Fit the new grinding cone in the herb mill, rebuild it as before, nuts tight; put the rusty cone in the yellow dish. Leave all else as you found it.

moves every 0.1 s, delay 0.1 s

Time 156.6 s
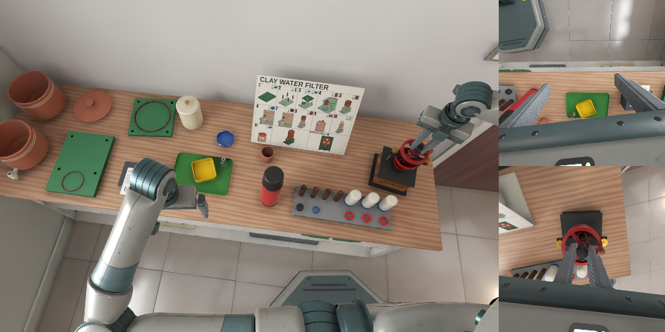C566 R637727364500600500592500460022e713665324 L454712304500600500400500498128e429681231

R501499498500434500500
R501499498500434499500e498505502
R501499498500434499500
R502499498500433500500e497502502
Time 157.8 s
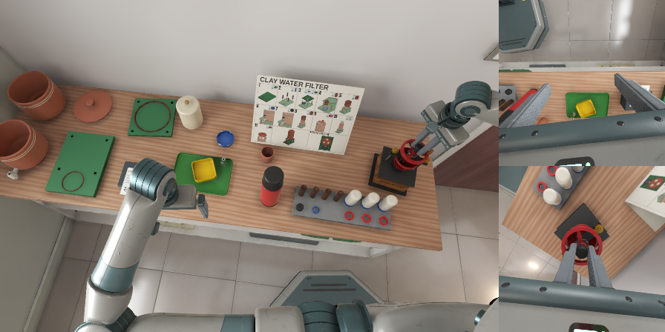C566 R637727364500600500445500583022e713669325 L454712304500600500400500498128e429681232

R502499499500434500500
R502499499500434500500
R502499499500434500500e500502500
R502499499500434500500
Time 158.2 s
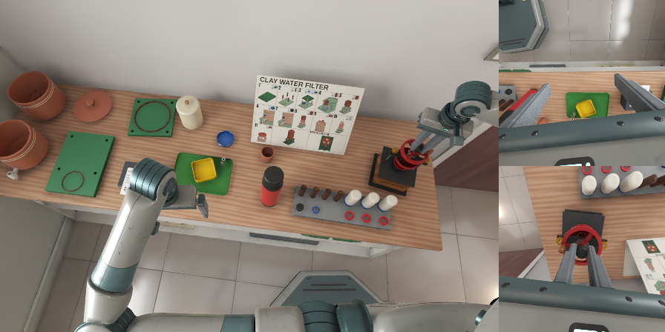C566 R637727364500600500404500527022e712670325 L454712304500600500400500498128e429681231

R501499499500434500500
R501499499500434500500
R501499499500437500500e499503501
R501500499500456500500
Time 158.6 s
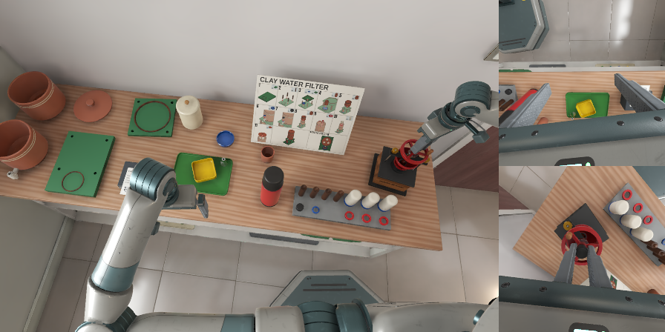C566 R637727364500600500420500439022e712671325 L454712304500600500400500498128e429681232

hold
hold
hold
hold
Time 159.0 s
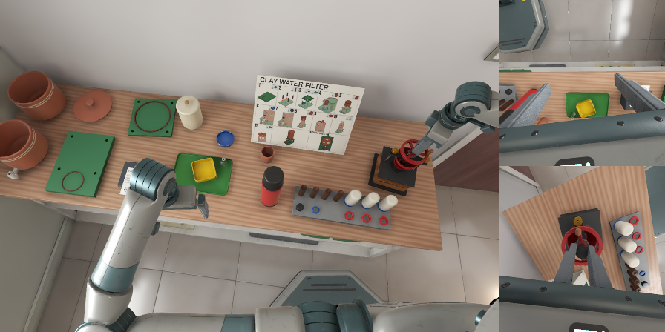C566 R637727364500600500441500420022e712671325 L454712304500600500400500498128e429681232

R501500499500500500512
hold
hold
hold
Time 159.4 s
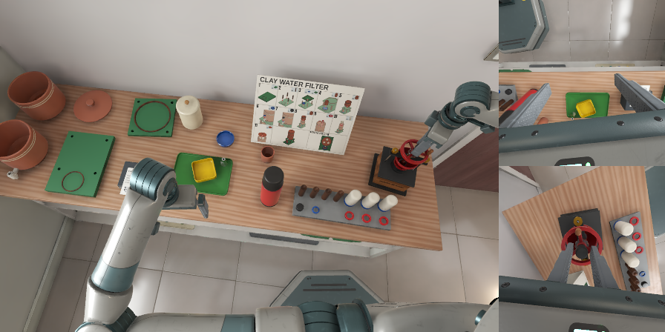C566 R637727364501600500441500419034e712671326 L454712304500600500400500498128e429681232

R501499499500512501500
R501499499500534501500
R501499499500553500500e500497500
R501499499500563500500
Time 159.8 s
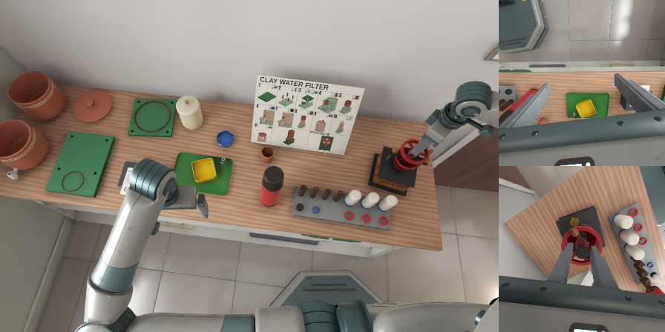C566 R637727364500600500423500436034e712672325 L454712304500600500400500498128e429681232

R501499499500565500500
R501499499500566500500e498496501
R501499499500566500500
R501499500501566500500
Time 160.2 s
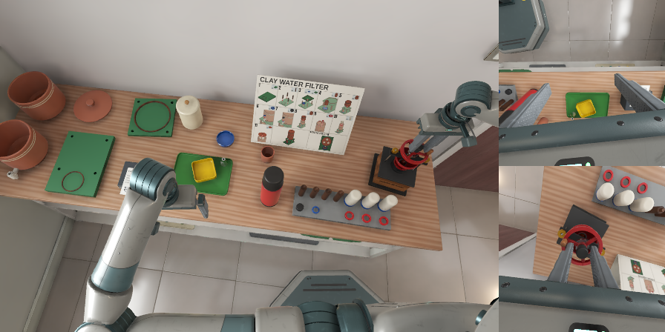C566 R637727364500600500401500511034e713670325 L454712304500600500400500498128e429681231

R501499499501566500500e499495500
R501499499500566500500
R501499499500566500500
R501499499500566500500
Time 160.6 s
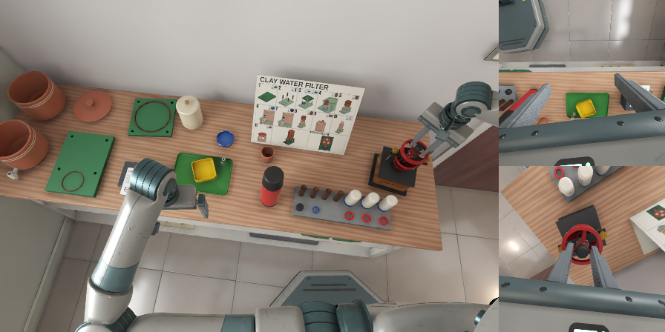C566 R637727364500600500449500586034e713668325 L454712304500600500400500498128e429681232

R500499499500566500500
R500499499500566500500e498496501
R501499499500566500500
R501499499500566500500
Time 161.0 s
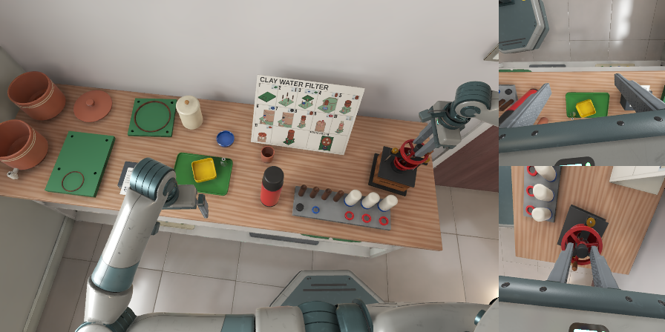C566 R637727364500600500528500596034e713667325 L454712304500600500400500498128e429681232

R501499499500566500500e499494500
R501500499500566500500
R501499499500566500500
R501499499500566500500
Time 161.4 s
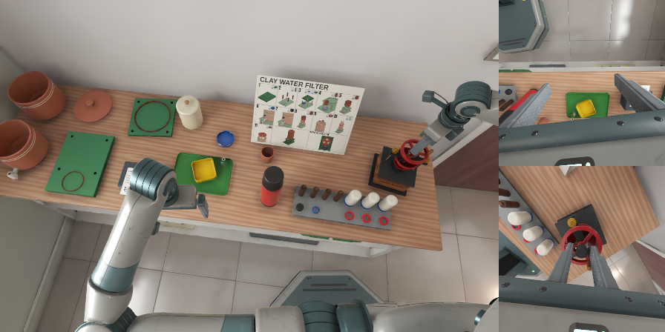C566 R637727364500600500589500545034e713666325 L454712304500600500400500498128e429681232

R501499499500566500500
R501500499500566500500e499494500
R501499499501566500500
R501499499501566500500
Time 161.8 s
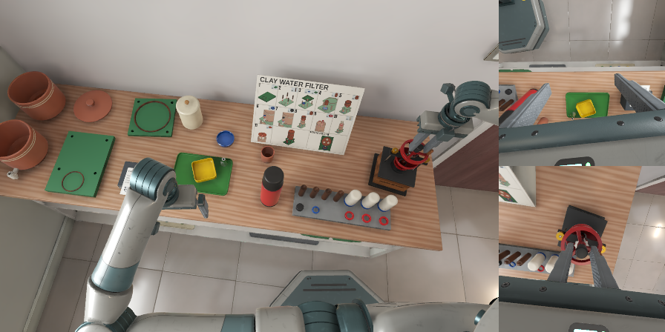C566 R637727364501600500597499475034e712665325 L454712304500600500400500498128e429681232

R501499499500566500500
R501500499500567501500
R501499499500567501500e498493500
R501499499501566500500
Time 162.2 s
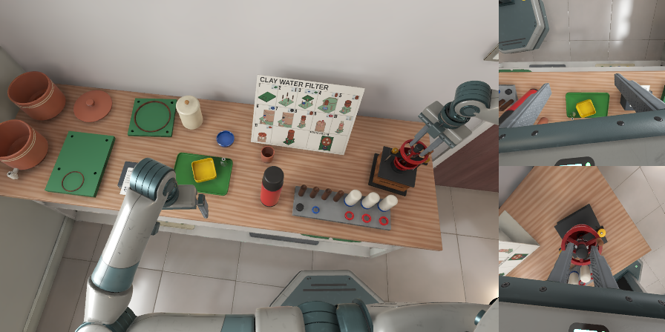C566 R637727364500600500548500412034e712663325 L454712304500600500400500498128e429681232

R501498499501553500500
R501499499500532500500
hold
hold
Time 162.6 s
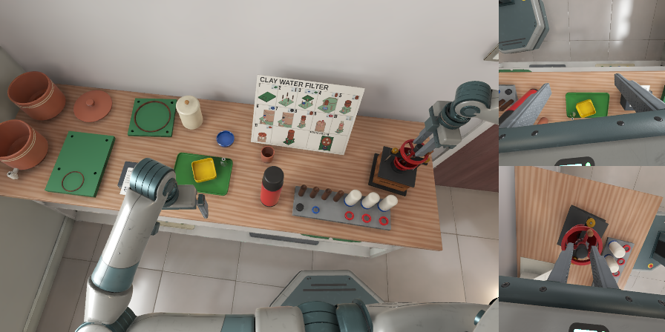C566 R637727364500600500491500400034e713661324 L454712304500600500400500498128e429681232

hold
hold
R500500499500500500466
hold
hold
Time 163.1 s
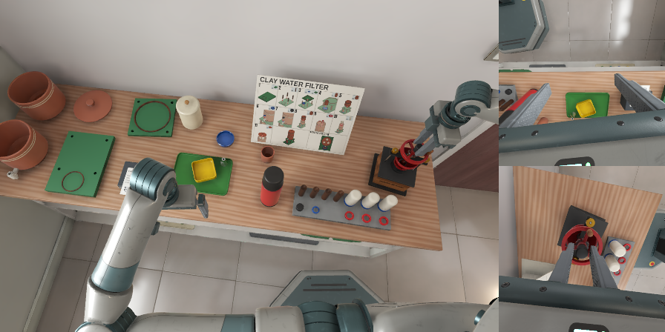C566 R637727364500600500490500400022e712661324 L454712304500600500400500498128e429681232

hold
R501500499500487500500
R501500499500466500500
R501500499500447500500
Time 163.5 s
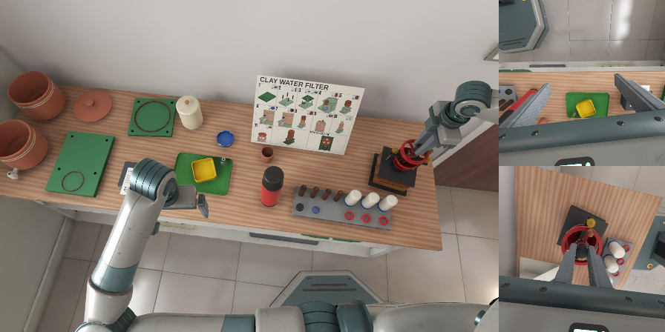C566 R637727364500600500506500400022e712662324 L454712304500600500400500498128e429681232

R501500499500437501500e500506501
R501500499500434501500
R501500499500434500500
R501500499500434500500e499503501
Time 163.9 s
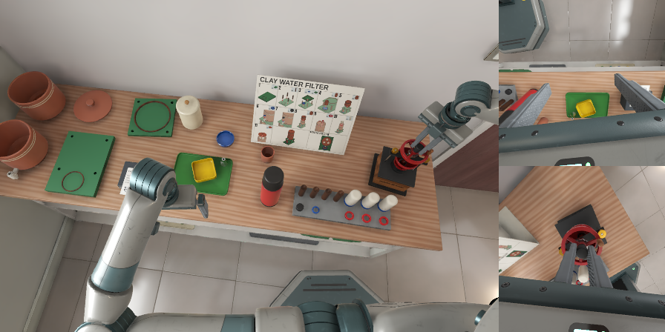C566 R637727364500600500568500427022e713663324 L454712304500600500400500498128e429681232

R501500499500434500500
R501500499500434500500
R501500499500434500500
R501500499500434500500
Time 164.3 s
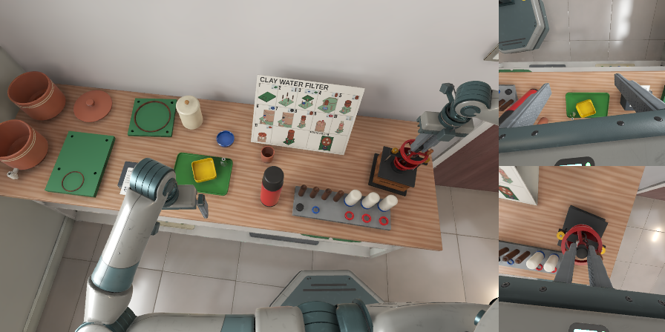C566 R637727364500600500600500500022e713664325 L454712304500600500400500498128e429681232

R501500499500434500500e499503501
R501500499500434500500
R501500499500434500500
R501500499500434500500
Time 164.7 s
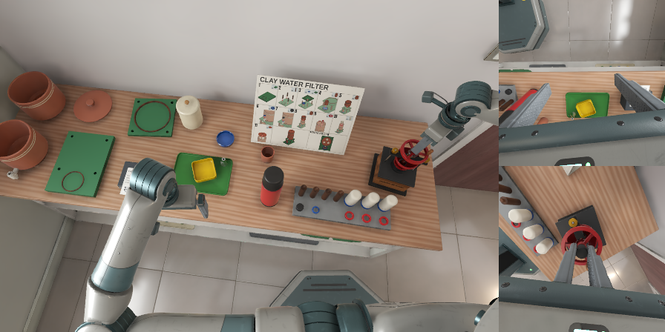C566 R637727364500600500560500580022e713666325 L454712304500600500400500498128e429681232

R502500499500434500500
R502500499500434500500e499504501
R502500499500434500500
R502500499500434500500
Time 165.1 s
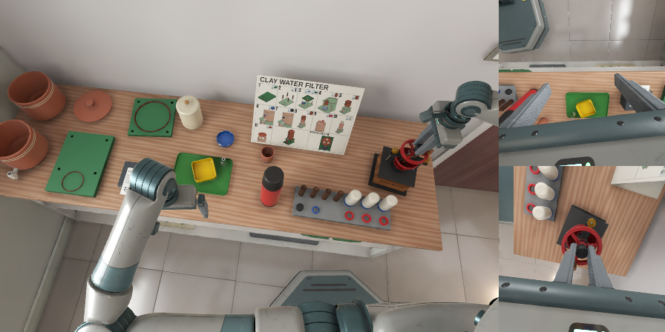C566 R637727364500600500483500599022e713668325 L454712304500600500400500498128e429681232

R502500499500434500500e497503502
R502500499500434499500
R502500500500434500500
R502500500500433500500
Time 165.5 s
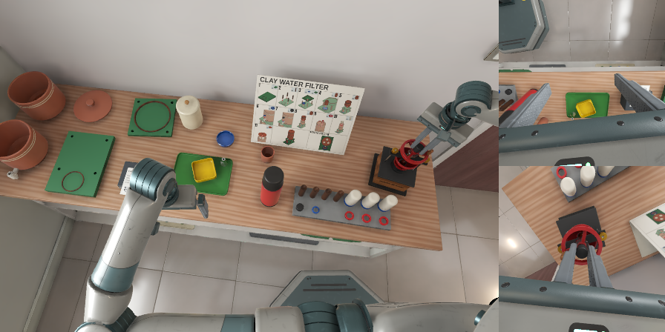C566 R637727364500600500416500555022e713669325 L454712304500600500400500498128e429681232

R502500500500433500500e497502502
R501500500500434500500
R501500500500434500500
R501500500500434500500
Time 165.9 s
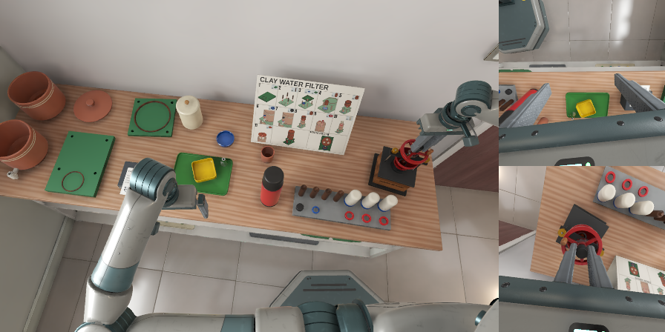C566 R637726364500600500403500476022e712671325 L454712304500600500400500498128e429681232

R501500500500434500500e500502500
R501500500501446500500
R501500500501468500500
hold
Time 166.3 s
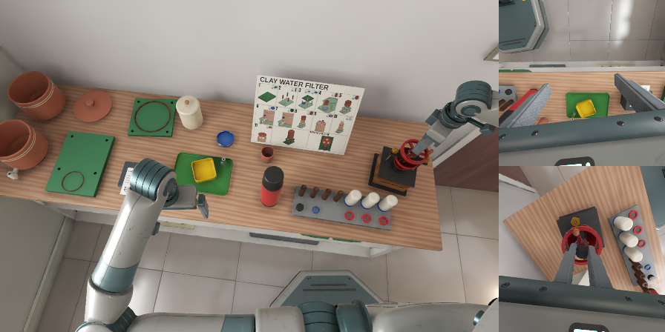C566 R637726364500600500439500421022e712671325 L454712304500600500400500498128e429682232

hold
hold
R501500500500500500512
hold
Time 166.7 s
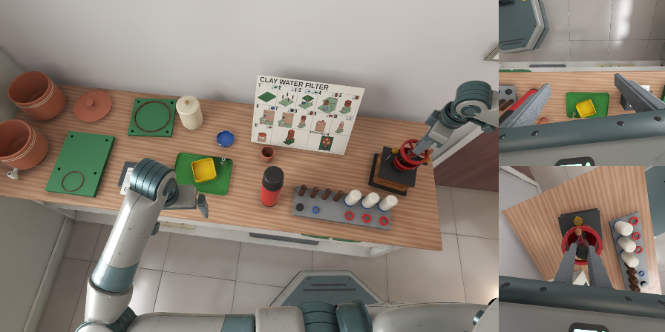C566 R637726364500600500441500419022e712671325 L454712304500600500400500498128e429682232

hold
hold
R501498498501504500500
R501498499501523500500
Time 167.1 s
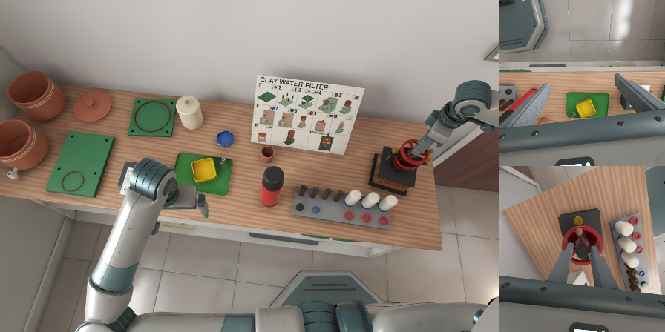C566 R637727364500600500440500420034e712671325 L454712304500600500400500498128e429682232

R501499499500545500500
R501499499500560500500
R501500499500565500500e500496500
R501499499501566500500
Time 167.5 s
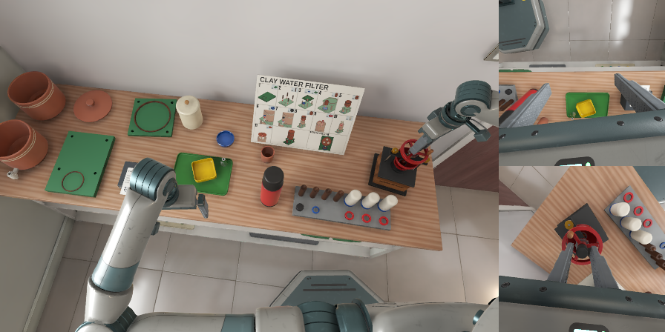C566 R637727364500600500404500471034e712671325 L454712304500600500400500498128e429682232

R501499499501566500500
R500499499500566500500
R500500499500566500500e500497500
R500500499500566500500
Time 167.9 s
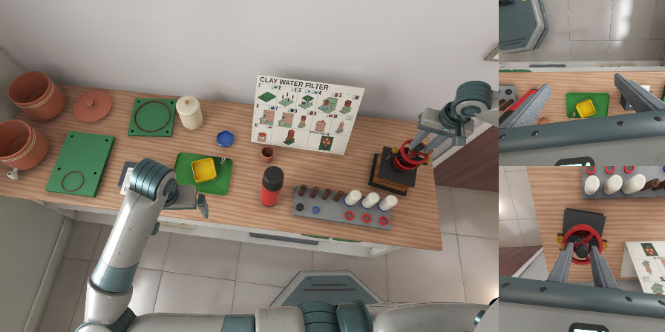C566 R637726364500600500409500541034e712670325 L454712304500600500400500498128e429681232

R501499499500566500500
R501499499500566500500
R502499499500566500500e501496499
R501499499500566500500
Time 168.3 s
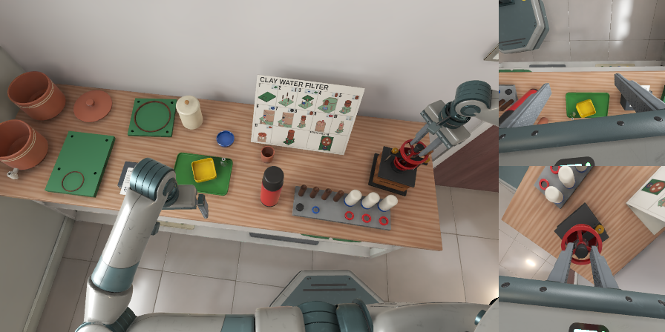C566 R637727364500600500478500597034e712668325 L454712304500600500400500498128e429681232

R501499499500566500500
R500499499500566500500
R501499499500566500500e499494500
R501499499500566500500
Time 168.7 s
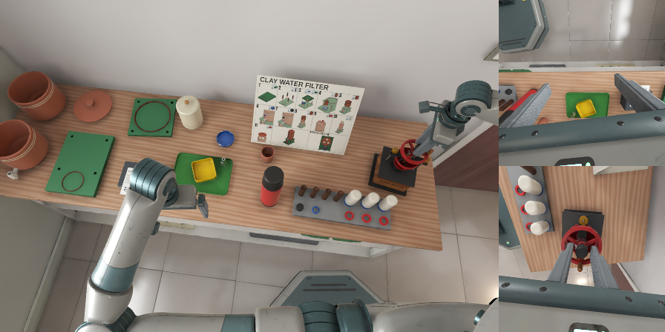C566 R637727364500600500547500588034e712667325 L454712304500600500400500498128e429681232

R501499499500566500500
R501500499500566500500
R501500499500566500500
R501499499500566500500e499494500
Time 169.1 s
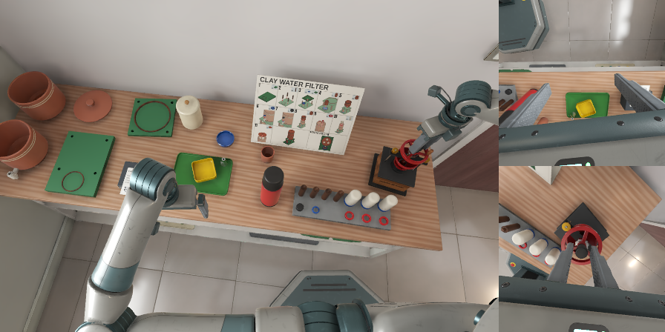C566 R637727364500600500597500526034e713666325 L454712304500600500400500498128e429681232

R501499499500566500500
R501499499501566500500
R501500498500566500500
R501499499500566500500e499495500
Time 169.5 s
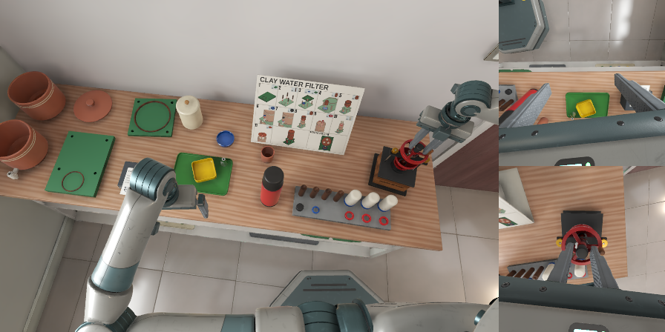C566 R637727364500600500579500438034e713664324 L454712304500600500400500498128e429681232

R501499499500566500500
R500499499500566500500
R500499499501562500500
R501499499500543500500
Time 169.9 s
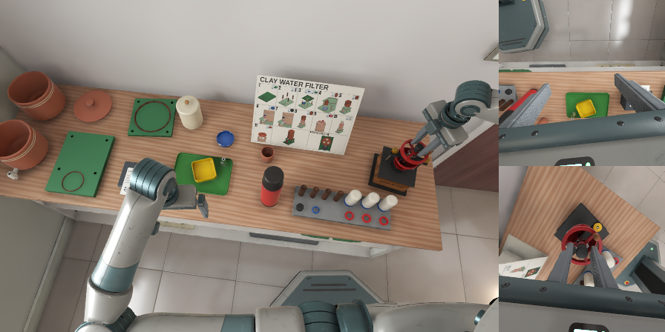C566 R637727364500600500510500400034e712662324 L454712304500600500400500498128e429681232

R501499499500522500500
hold
hold
hold
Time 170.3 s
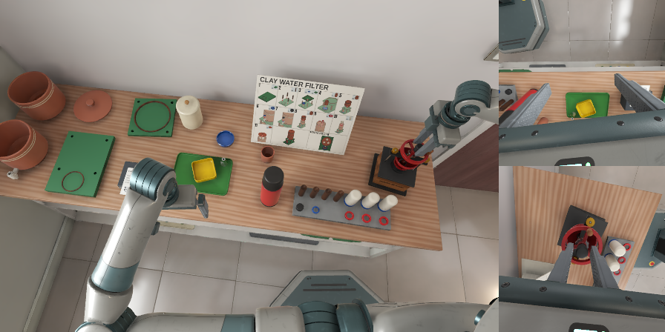C566 R637726364500600500490500400034e712662324 L454712304500600500400500498128e429681232

R501500499501500500466
hold
hold
hold
hold
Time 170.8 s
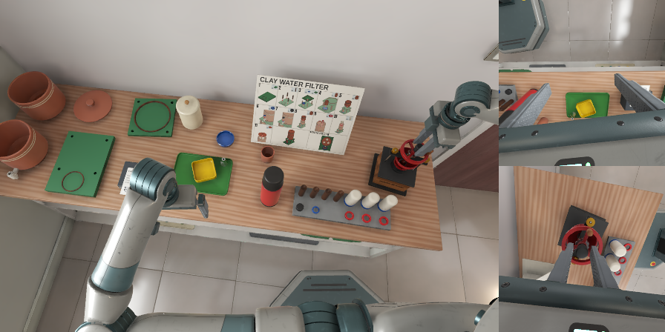C566 R637727364500600500490500400023e712662324 L454712304500600500400500498128e429681232

R501499499
R501499499500496500500e499496500
R501499499500477500500
R501499499499455500500
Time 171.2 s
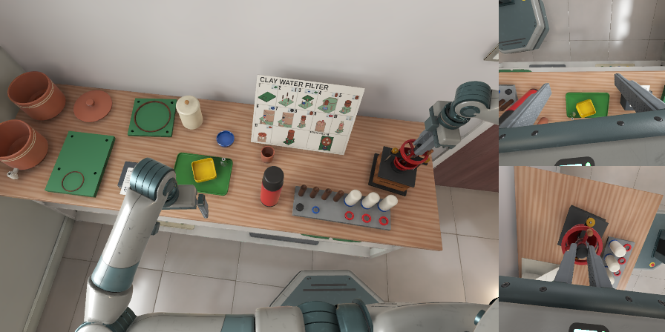C566 R637727364500600500494500400022e712661324 L454712304500600500400500498128e429681232

R501499499499440500500
R501499499499435500500
R501498499499434500500e500505501
R501498499499434500500
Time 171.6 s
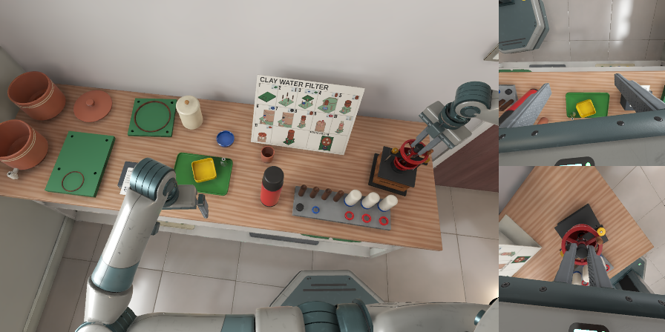C566 R637727364500600501561500421022e713663324 L454712304500600500400500498128e429681232

R501498499499434500500
R501498499500434500500e499503501
R501498499500434500500
R501498499500434500500
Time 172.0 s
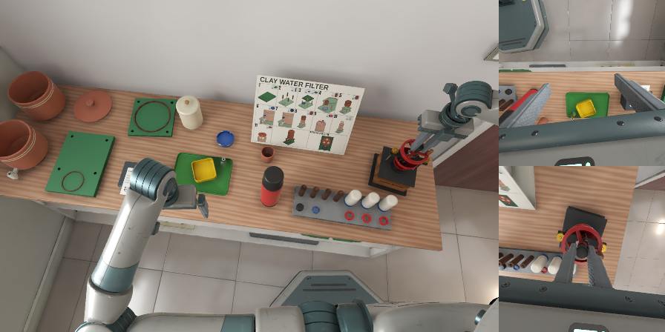C566 R637727364500600500600500500022e713665324 L454712304500600500400500498128e429681232

R501498499500434500500
R501498499500434500500e499503501
R501498499500434500500
R501498499500434500500
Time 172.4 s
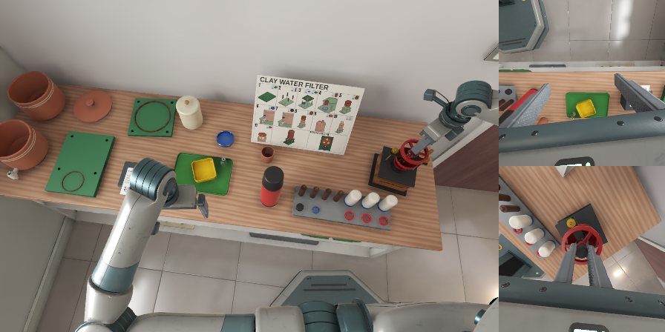C566 R637727364500600500568500573022e713666325 L454712304500600500400500498128e429681232

R501498499500434500500
R501498499500434500500e499502501
R501498499500434500500
R501498499500434500500
